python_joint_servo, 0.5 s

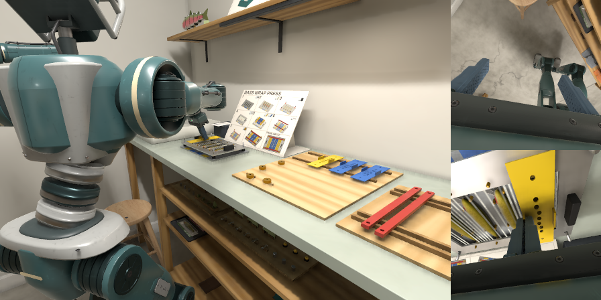R joints 86 5 -91 51 -114 85 -95, 642 -77 57, 30 -22 -93, 60 80 0, 2. L joints -12 116 26 111 118 -92 30, 365 370 236, 0 0 -100, 0 -100 0, 110. Torso joints 373. Base. Camera -458 -530 327, 92 29 -28, 29 -96 -3
right.servo_j([1.506, 0.080, -1.584, 0.891, -1.990, 1.477, -1.657])
right.gripper.move(0.002)
left.servo_j([-0.208, 2.017, 0.456, 1.939, 2.058, -1.609, 0.527])
left.gripper.move(0.110)
torso.move(0.373)
base.move(0.000, 0.000, 0.000)

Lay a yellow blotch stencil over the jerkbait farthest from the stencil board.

right.servo_j([1.490, 0.076, -1.592, 0.880, -1.997, 1.458, -1.656])
right.gripper.move(0.000)
